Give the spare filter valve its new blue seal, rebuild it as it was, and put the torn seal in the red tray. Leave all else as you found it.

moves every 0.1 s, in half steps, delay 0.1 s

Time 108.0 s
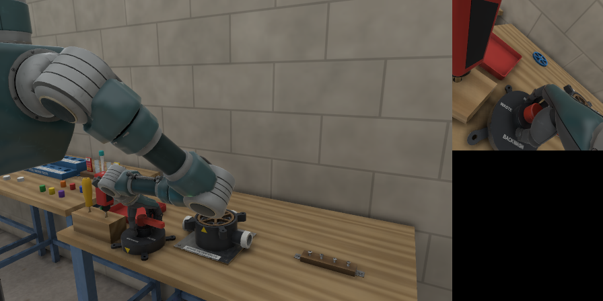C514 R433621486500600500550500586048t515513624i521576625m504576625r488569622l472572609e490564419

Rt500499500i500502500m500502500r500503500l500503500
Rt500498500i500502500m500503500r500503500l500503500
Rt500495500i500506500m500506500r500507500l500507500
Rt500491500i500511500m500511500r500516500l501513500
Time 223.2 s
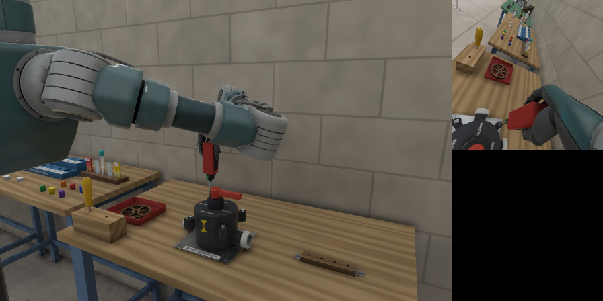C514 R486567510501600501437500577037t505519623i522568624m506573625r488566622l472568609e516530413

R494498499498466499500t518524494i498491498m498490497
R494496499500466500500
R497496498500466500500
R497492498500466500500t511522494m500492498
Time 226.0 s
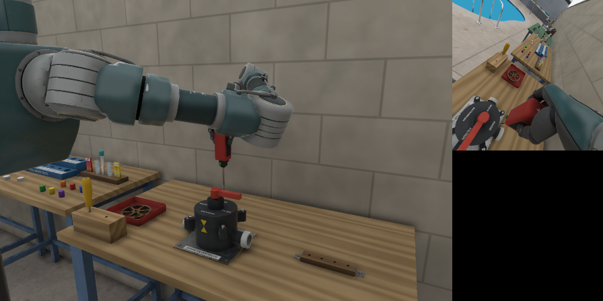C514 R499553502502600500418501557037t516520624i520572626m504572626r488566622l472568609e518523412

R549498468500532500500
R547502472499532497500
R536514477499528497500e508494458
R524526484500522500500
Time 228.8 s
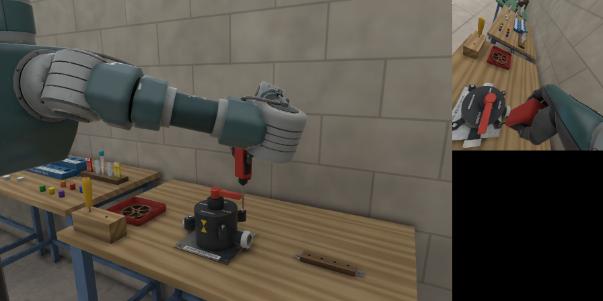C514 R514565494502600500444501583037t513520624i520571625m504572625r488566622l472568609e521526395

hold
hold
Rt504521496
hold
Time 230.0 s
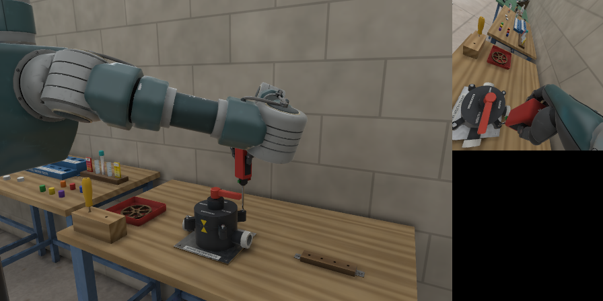C514 R514566494502600500444501583037t514519624i521570625m504572625r487565622l472568609e521526395

R498516496
Rt504521496
R496516495
hold
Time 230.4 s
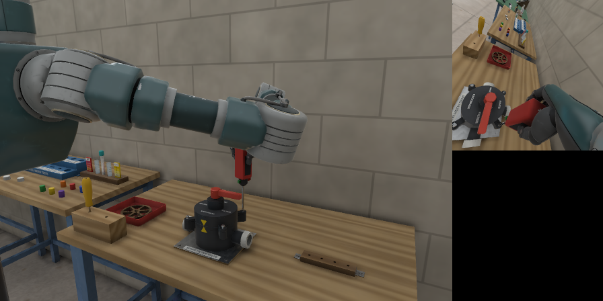C514 R514566494502600500444501583037t514519624i521570625m504572625r487565622l472568609e521526395

R498516496
hold
hold
R496518495
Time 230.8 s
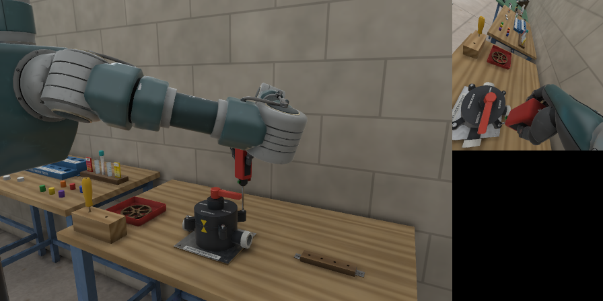C514 R514566494502600500444501583037t515519624i521571625m504572625r487565622l472568609e521526395

hold
hold
R498516496
hold
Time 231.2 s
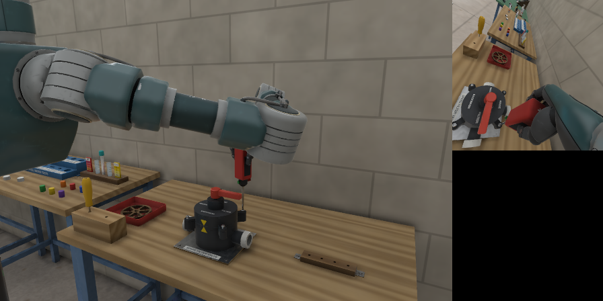C514 R514566494502600500444501583037t515519624i521571625m504572625r487565622l472568609e521526395

hold
R496516495
R496516495
Rt506521496i499489498m500492498
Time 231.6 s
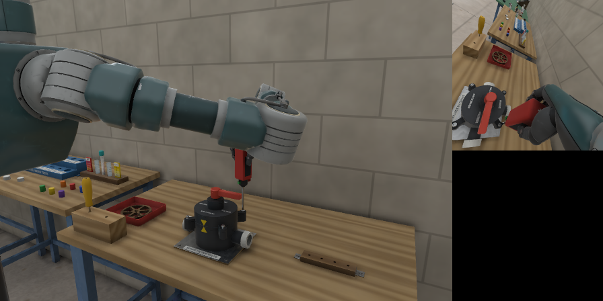C514 R514567494502600500444501583037t513519624i521570625m504572625r487565622l472568609e521527395

hold
R497516498t509522496
hold
Rt514523495i499492498
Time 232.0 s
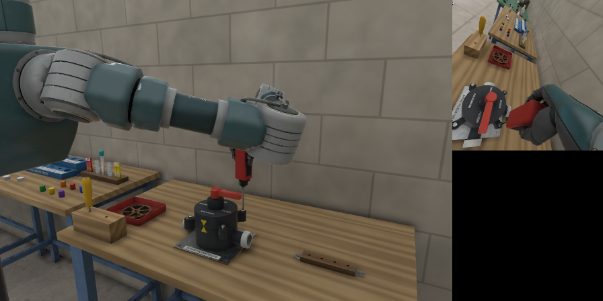C514 R514567494502600500443501582037t508519624i521569625m505573625r487565622l472568609e521527395

Rt519524495
hold
hold
R499510497498496499500
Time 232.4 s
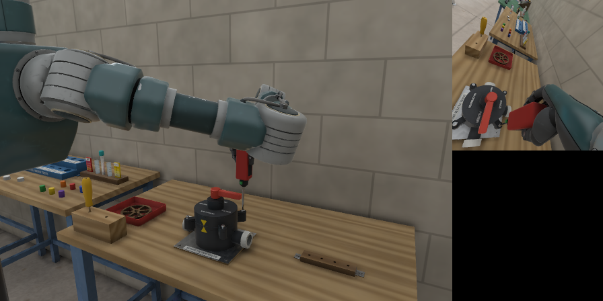C514 R514567494502600500442501581037t504518623i521567625m505573625r487565622l472568609e521527396

R498502496498480499500
R498498496498470499500t521524495m498490497
R495498497499468502500
R496498495500466500500
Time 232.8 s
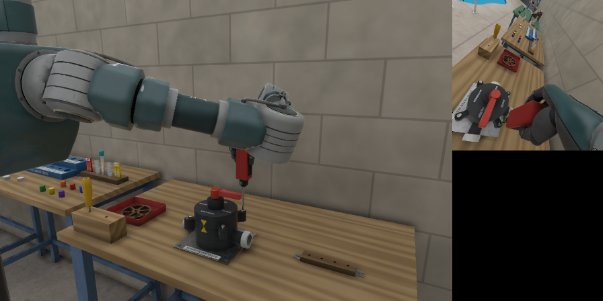C514 R514567494502600500428502570038t511519624i521569625m504573625r487565622l472568609e520527398

R495496497500466500500
R495494497500466500500
R495492497500466500500t508523495i499488498m500492498
R497492498500474500500
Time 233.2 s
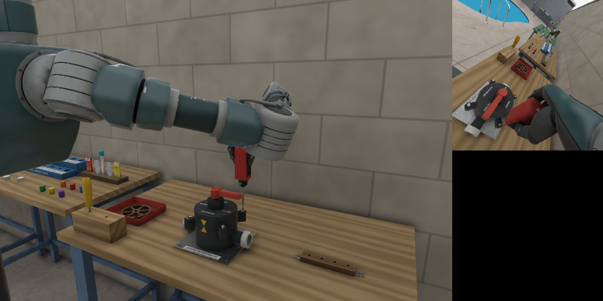C514 R514566493502600501412501548037t521520624i520572625m503571625r487565622l472568609e519527405

R497492498t502521495i499486497m501494498
Rt499519495m501493498
hold
Rt497519495
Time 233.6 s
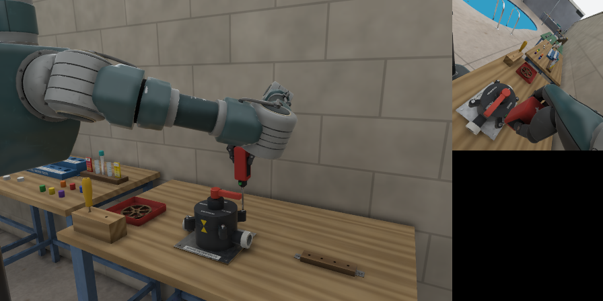C514 R514566493502600501409501540036t522521625i519573626m503571625r487565622l472568609e519527408

R496494500501496498500
R497498498499490497500t496519495i501486496
R498498499498488499500
R498496499500486500500
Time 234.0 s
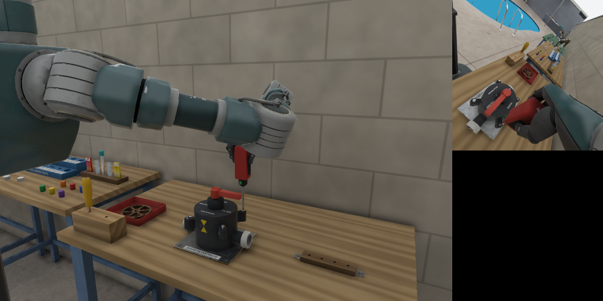C514 R514566493502600501407502536036t520520624i519572625m503571625r487565622l472568609e518527408

R496494500500490500500t498521495i500487497
hold
R497496498
Rt498521495
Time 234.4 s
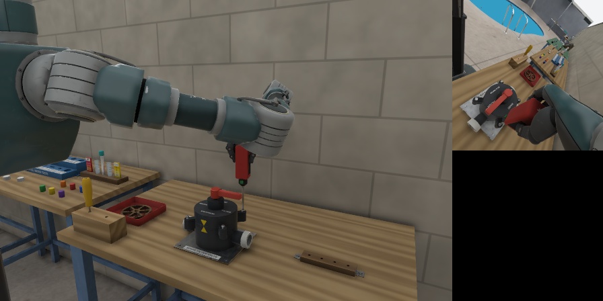C514 R514565493502600501405502531037t518520624i519571625m503572626r487565622l472568609e518527410

hold
hold
R496472500e502484504
R496444500500504500500e505474503
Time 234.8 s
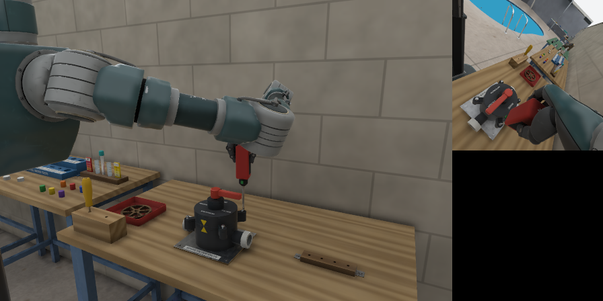C514 R514565493502600501405502531037t516520624i519571625m503572626r487565622l472568609e518527410

R497414498500508500500e506466501
R495400492500514500500e509462496
R484400476500522500500t499520495m501491497
R472418456500530500500
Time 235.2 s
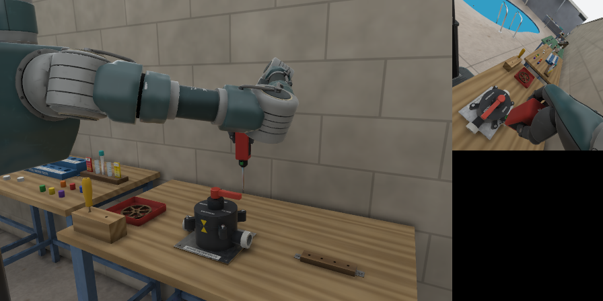C514 R513547492502600501408501539037t515520624i519571625m503572626r487565622l472568609e520520410

R463450437500536500500
R456480425499538502500
R452500421499538502500
R452510423499538502500
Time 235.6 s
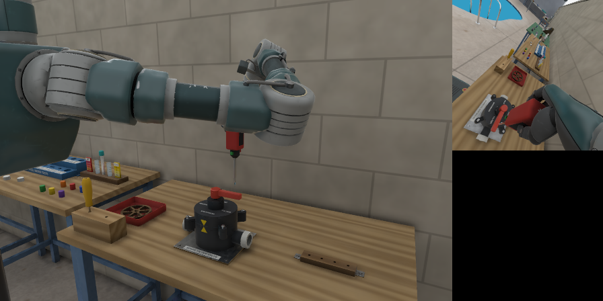C514 R506538478502600500421501562037t514520624i520571625m504572626r487565622l472568609e523517393

R457534435499536502500
R465560449499532502500
R479576472499524502500
R492576490500514500500
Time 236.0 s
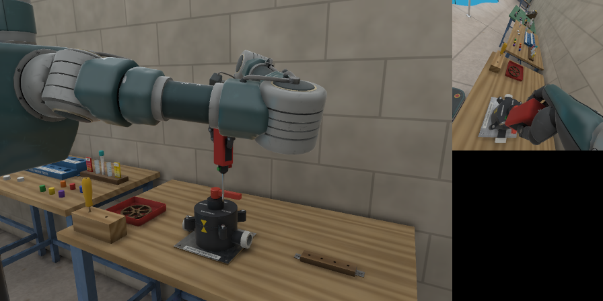C514 R498548465501600500439501579037t514520624i520571625m504572626r487565622l472568609e522515371

R496562500500508500500e496500479
R497544498
R497520498
hold
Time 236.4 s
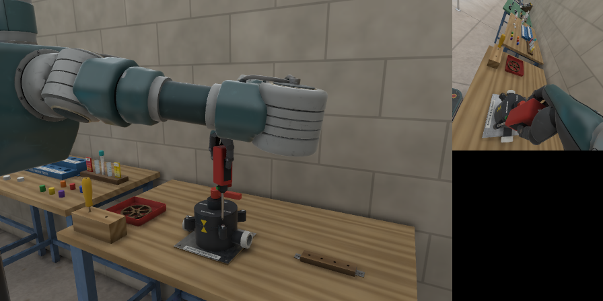C514 R498561465501600499444501583037t514520624i520571625m504572626r487565622l472568609e521516366

hold
R497498501
R499504502
R499508502
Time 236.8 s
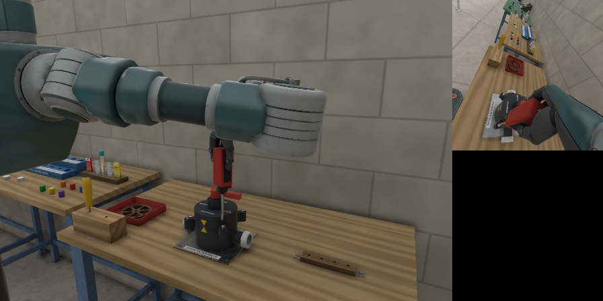C514 R498561465501600500443501582037t514520624i520571625m504572626r487565622l472568609e520516366

R497510501500502500500
R496512500
R496512500
R497512501
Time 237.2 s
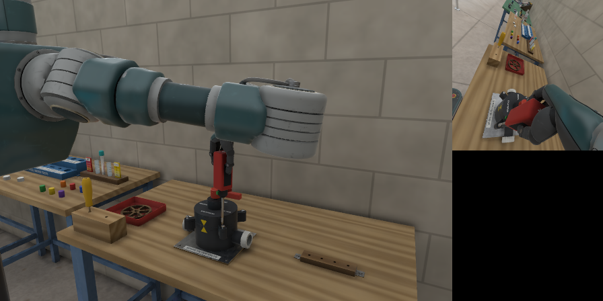C514 R498564466501600499444501583037t514520624i520571625m504572626r487565622l472568609e520517367

R498512499
R497514498
Ri501489498
hold
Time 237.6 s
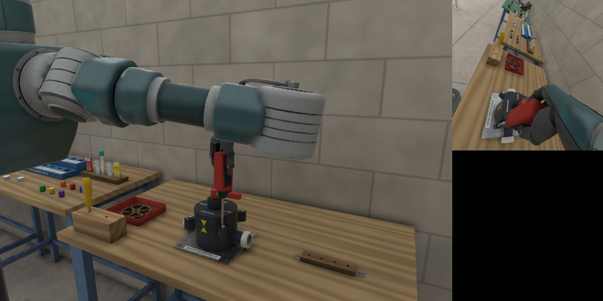C514 R498565466501600500444500583037t513519624i520571625m504572625r487565622l472568609e520517367

R498512496
hold
hold
Rt503521496
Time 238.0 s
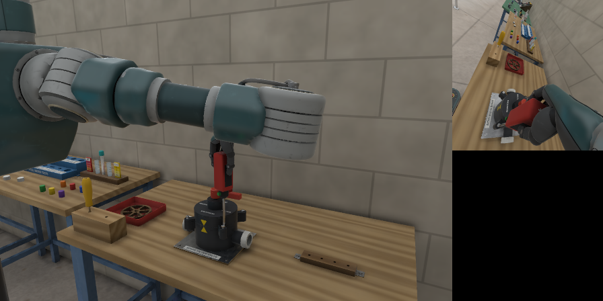C514 R498565466501600500444500583037t513520624i521571625m504572625r487565622l472568609e520517367

hold
hold
hold
R496496495
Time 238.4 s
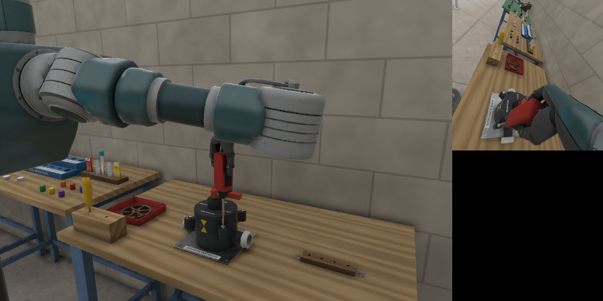C514 R498565466501600500444500583037t513520624i521571625m504572625r487565622l472568609e520517367

R498482496
R498476503
R497474510
R497484510
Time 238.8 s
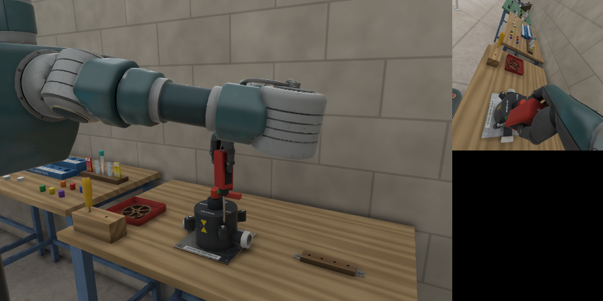C514 R499562466501600499444501583037t514520624i521571625m504573625r487565622l472568609e520517367

R498492503t503521495i499488497
hold
hold
R495498497
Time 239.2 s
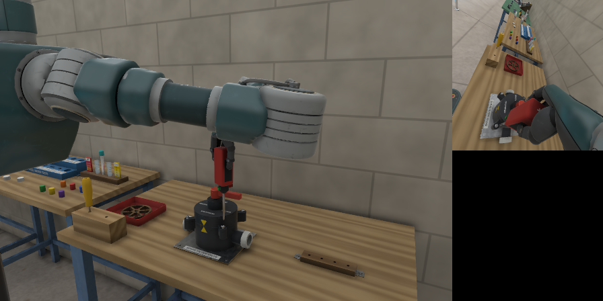C514 R499561467501600499444501583037t515520624i520571625m504572625r487565622l472568609e521517368

R492504493
R491508488
R493510489
R497510494
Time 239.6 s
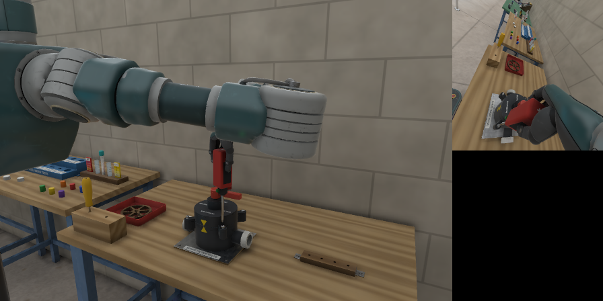C514 R498563466501600500444501583037t516520624i520571625m504572625r487565622l472568609e520517367

R497512501
R497512501
R496512500
R497510498t500521495
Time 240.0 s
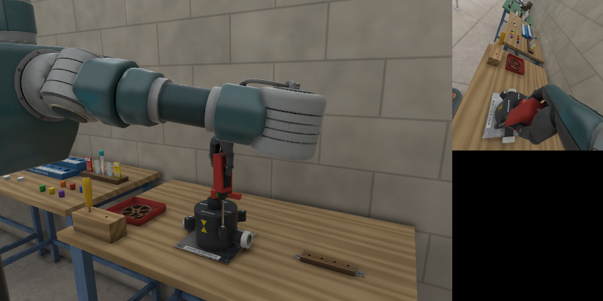C514 R498565466501600500444501583037t516520624i520571625m504572625r487565622l472568609e520517367

R497512498
R497512498
hold
hold
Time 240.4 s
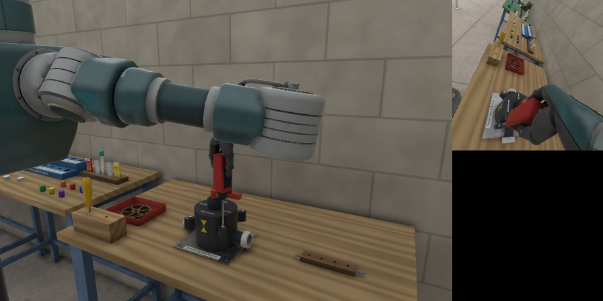C514 R498566466501600500444500583037t514519624i520571625m504572625r487565622l472568609e520518367

hold
hold
hold
hold
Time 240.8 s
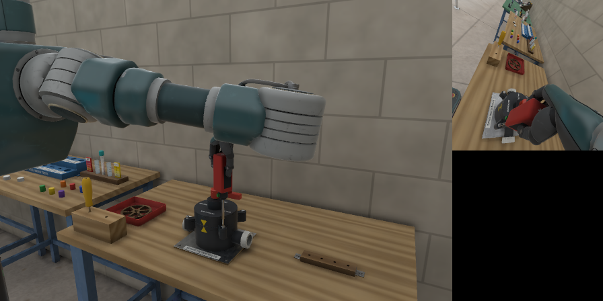C514 R498566466501600500444501583037t514519624i520571625m504572625r487565622l472568609e520518367

R497512498
R497512498
hold
R498514496
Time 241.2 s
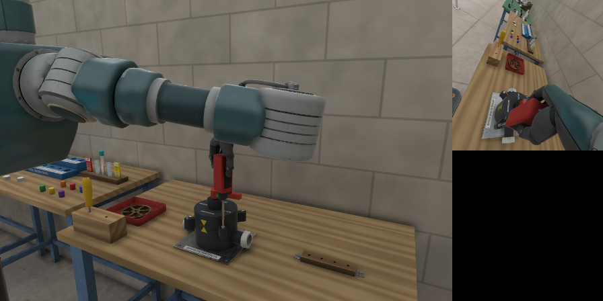C514 R498566466501600500444501583037t514519624i520571625m504572625r487565622l472568609e520518367

hold
Rt503521496
hold
hold
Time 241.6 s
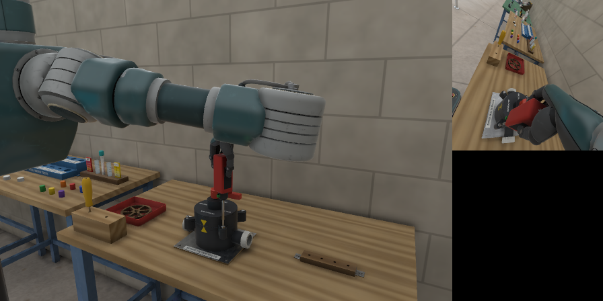C514 R498566466501600500444500583037t514519624i520570625m504572625r487565622l472568609e520518367

R495514497
hold
hold
hold
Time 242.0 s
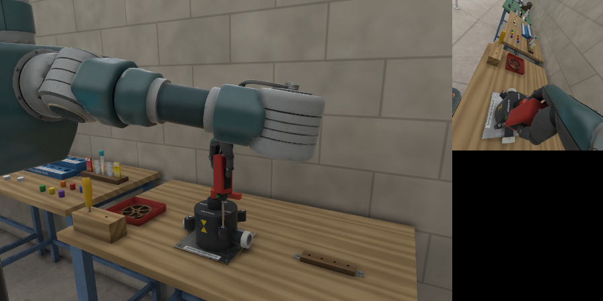C514 R498567466501600500444501583037t514519624i520570625m504572625r487565622l472568609e520518367

R498514496
hold
hold
hold
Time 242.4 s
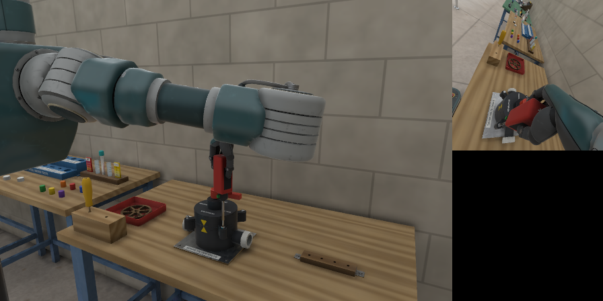C514 R498567466501600500444501583037t514519624i520570625m504572625r487565622l472568609e520518367

R497514498
Rt511523495i500492498m499490497
Rt518524495i500495499
Rt523525496i499497500
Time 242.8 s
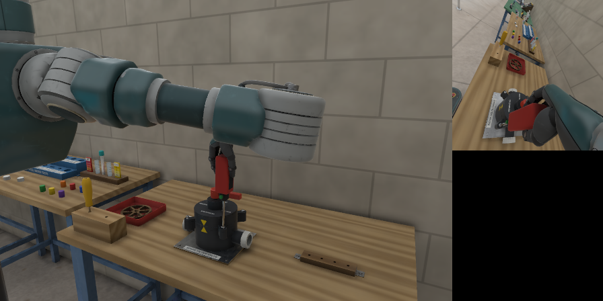C514 R498567465501600500443500582037t502518623i521566624m505573625r487565622l472568609e520518367

R497514501
hold
hold
R498514499
Rt523525495i499496499
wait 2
